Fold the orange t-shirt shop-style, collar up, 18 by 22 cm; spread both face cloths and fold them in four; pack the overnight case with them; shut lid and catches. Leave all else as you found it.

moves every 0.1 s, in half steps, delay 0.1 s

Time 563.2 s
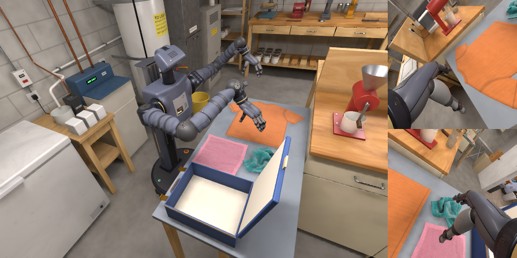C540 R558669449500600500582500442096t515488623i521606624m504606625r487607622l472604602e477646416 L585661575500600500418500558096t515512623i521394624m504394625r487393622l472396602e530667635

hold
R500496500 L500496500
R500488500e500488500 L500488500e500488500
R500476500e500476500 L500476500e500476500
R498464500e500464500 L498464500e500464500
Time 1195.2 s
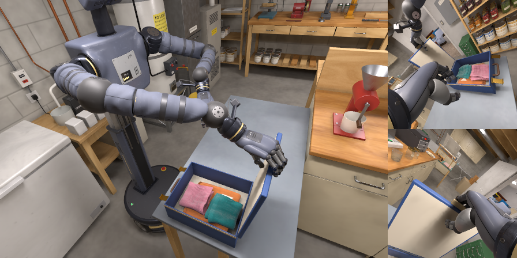C540 R541620343529595485584468457026t515526624i521566625m504566625r487567622l472574609e429563362 L497643426503596472489528595035t515479625i521428625m504428625r487428622l472426609e510605541

R470498516498500496500t501509498i500495499m500498499e472484481
R470498516497500494500t501507499i500496500r500499500e470486481
R468498516497500494500t501507499i500496500m500498500r500494500
R464500518497500494500i500497499l500499500
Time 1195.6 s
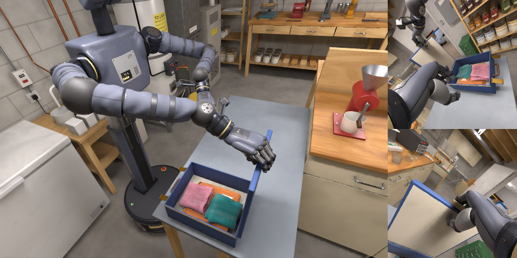C540 R534620346533593483583463458016t516533623i521563625m504565624r487566622l472574609e422560357 L497643426503596472489528595035t515479625i521428625m504428625r487428622l472426609e510605541

R464500518497500494500t500502499i500498499
R464502520497500494500t500503499i500497499m500498500
R462504520497500492500t500502500i500498500
R462504520497500492500
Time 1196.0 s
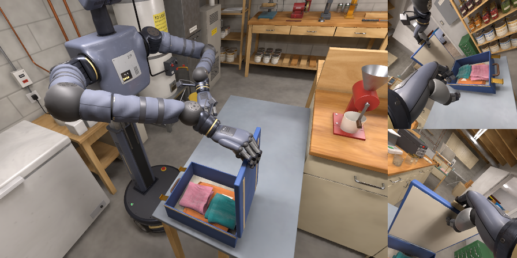C540 R527620350537591481581458458015t516533623i521562624m504563625r487563622l472573609e415561352 L497643426503596472489528595035t515479625i521428625m504428625r487428622l472426609e510605541

R460506521495500493500t500501500i500499500e468508484
R460508521495500493500
R460510521497500492500t500501500i500500499r500499500
R460512521497500494500t500501500i500501500r500501500l500499500
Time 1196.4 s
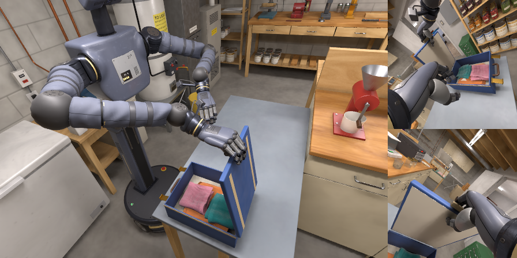C540 R517621355543587478578451460015t516532624i521562625m504562625r487562622l472573609e406565347 L497643426503596472489528595035t515479625i521428625m504428625r487428622l472426609e510605541

R458512521495500493500l500497500
R458514521495500493500i500500501r500501500l500495500
R458518523497500492500i500499500r500499500l500495500e473516489
R460518523497500492500r500499500
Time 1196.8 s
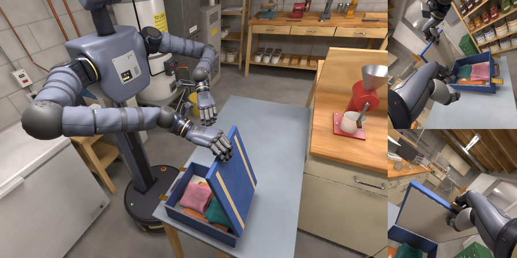C540 R510624359548584475575446461015t516532624i521563625m504562625r487563622l472569609e401569345 L497643426503596472489528595035t515479625i521428625m504428625r487428622l472426609e510605541

R460520521495500493500
R460522521495500493500t500501499
R460522521497500492500
R462524520497500492500e483520496
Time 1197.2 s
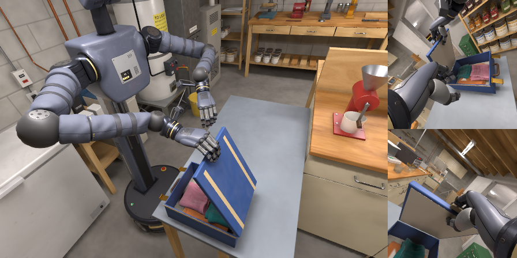C540 R501628363553581473572441463015t516532623i521562625m504562625r487562622l472567609e396573344 L497643426503596472489528595035t515479625i521428625m504428625r487428622l472426609e510605541

R462526520495498493500
R464526520495498493500
R464528518497500492500
R466530518497500490500
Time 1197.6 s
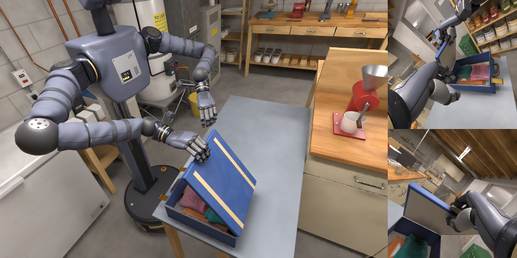C540 R493633367557576471568435466015t516532623i521562625m504562625r487562622l472567609e392579343 L497643426503596472489528595035t515479625i521428625m504428625r487428622l472426609e510605541

R468530516495500493500
R470530516495500493500e498522502
R472532515495500493500t500502500e498524502
R474532515497500492500e496530504
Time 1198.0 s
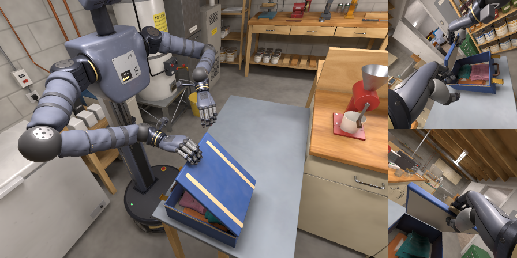C540 R486640371562572468564430468015t516532623i521562625m504562625r487562622l472567609e390585343 L497643426503596472489528595035t515479625i521428625m504428625r487428622l472426609e510605541

R473532513497500492500e496528504
R475532513497500492500t501502500
R477532513495500494500
R479532512495500494500
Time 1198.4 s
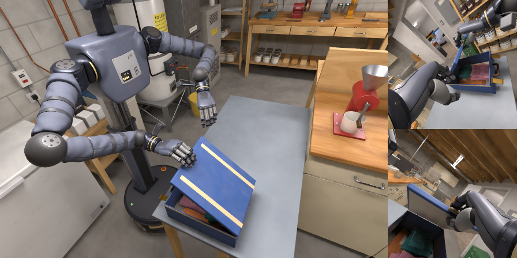C540 R481646373566567467560426469015t516533624i521562625m504562625r487562622l472567609e389591344 L497643426503596472489528595035t515479625i521428625m504428625r487428622l472426609e510605541

R481530510497500494500
R481530510497500494500
R483528510497500494500e487538510
R485528508497500494500
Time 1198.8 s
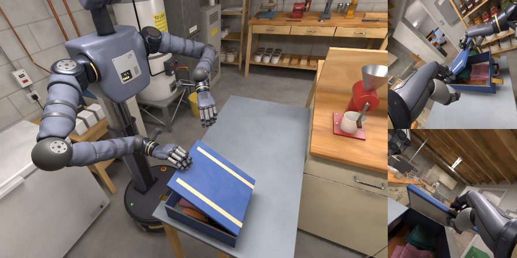C540 R477653376569563465557423471015t516532624i521562625m504562625r487562622l472567609e389597345 L497643426503596472489528595035t515479625i521428625m504428625r487428622l472426609e510605541

R485526506497500494500t500502499
R487526508498500496500t500502499
R489524505498500496500
R491522505
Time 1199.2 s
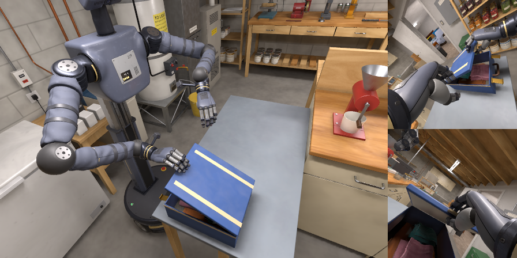C540 R474658377571560464554420473015t516532623i521562625m504562625r487562622l472567609e387604347 L497643426503596472489528595035t515479625i521428625m504428625r487428622l472426609e510605541

R491520505500500496500
R491518505
R493516505498500498500t500503499
R494514505
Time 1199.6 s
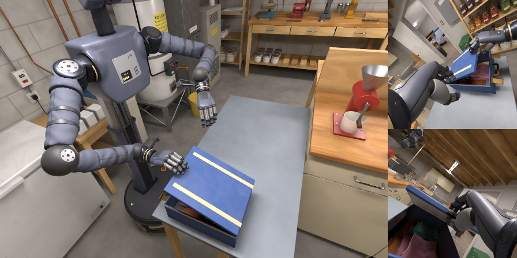C540 R472663378572558463552419473015t516532623i521562625m504562625r487562622l472567609e387608349 L497643426503596472489528595035t515479625i521428625m504428625r487428622l472426609e510605541

R496510502
hold
Rm500501500
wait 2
R496504502500500498500
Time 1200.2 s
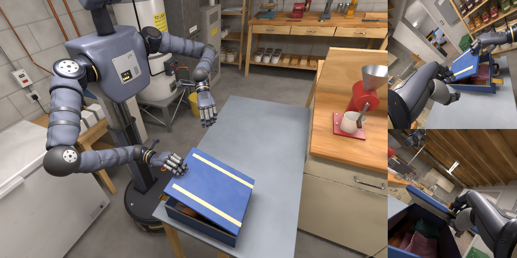C540 R472665378573558463552418474016t516532623i521562625m504563625r487562622l472567609e387609349 L497643426503596472489528595035t515479625i521428625m504428625r487428622l472426609e510605541

R494512503r500501500
R493522505498500496500
R491526505498500496500e491528513
R491528505498500496500e489528513
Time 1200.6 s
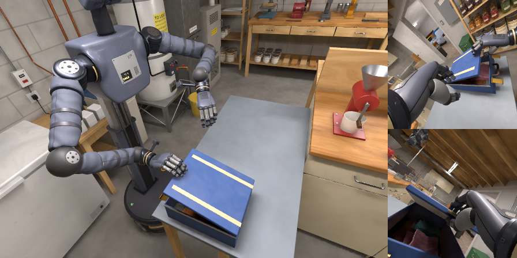C540 R471668379574556462550417475016t516532623i521562625m504563625r487563622l472567609e387611350 L497643426503596472489528595035t515479625i521428625m504428625r487428622l472426609e510605541

R491528505t500502499i500500499l500501500
R491526505498500496500
R491528505498500496500
R491528505500500496500
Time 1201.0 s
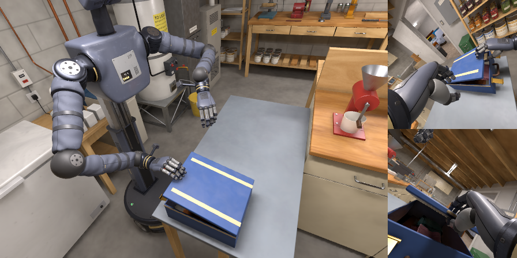C540 R469674379575553461547415476016t516532623i521563624m504564625r487563622l472568609e386617353 L497643426503596472489528595035t515479625i521428625m504428625r487428622l472426609e510605541

R489528505500500496500i500500501r500501500
R487524506498500496500
R487522508
R487520508500500498500
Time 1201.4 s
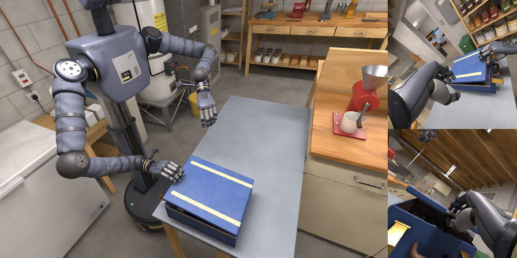C540 R467679380577550461545414477017t516532623i521564625m504564625r487564622l472568609e387621356 L497643426503596472489528596035t515479625i521428625m504428625r487428622l472426609e510605541

R489516507500500498500i500498500
R489510507498500498500
R487508508i499497499r500499500
R487508506500500498500t500503500e487512506
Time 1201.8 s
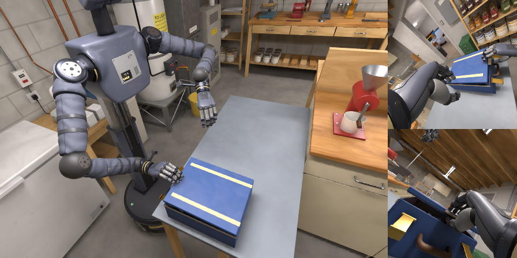C540 R465683382578549460544413478018t516532623i521564626m504564625r487564622l472568609e386624358 L497643426503596472489528596035t515479625i521428625m504428625r487428622l472426609e510605541

R489508505m500499500e483514508
R492510503i500498499e485514510
R496512502498500498500e489514511
R498518500i501500500
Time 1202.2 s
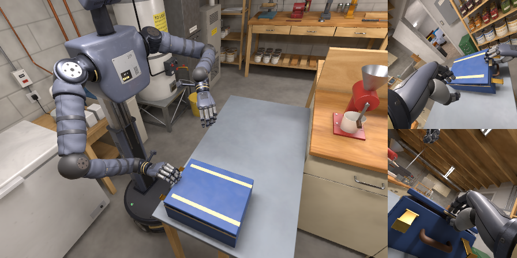C540 R463685383578548460543412478013t516535623i520562624m504563625r487563622l472568609e383627360 L497642426503596472489528595035t515479625i521428625m504428625r487428622l472426609e510605541

R498520500t500497500i501501500m500501500r500501500l500501500
R500520500500500500500t500494501i501501500
R500522500t499490502m500501499r500502500l500502500
R500520500t499487503
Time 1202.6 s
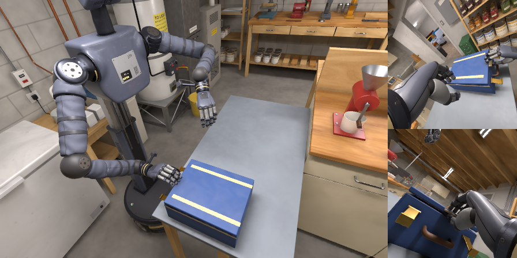C540 R463687383579546459540411479010t516541620i522566625m504566625r487565623l472569609e383629362 L497642426503596472489528595035t515479625i521428625m504428625r487428622l472426609e510605541

R500520500t499483504l500501500
Rt500495501i499496499m500497499
R502510498t500501500r500498499
Ri499494499m500495499
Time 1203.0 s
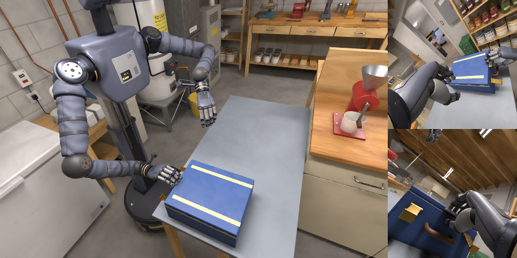C540 R462688383579546459541411479027t515527624i521568625m504569625r487567623l472570609e383630363 L496642426503596472489528595035t515479625i521428625m504428625r487428622l472426609e510605541

Rt500503500r500497499
Rt500499500i500495499m500497499r501499499l500502500 L501502494t500498500r500501500l500501500
R500504498502500502500 L499508478508500501500t500499500i500501500m500501500
R498498498t500496500i500498499m501499499r501503499l500504500 L497514460514502500500t500498500i500502500m500502500r500502500l500502500
R496494498500500500500t500495501i500500499m501501500r500507499 L496518450516502502500t501494499
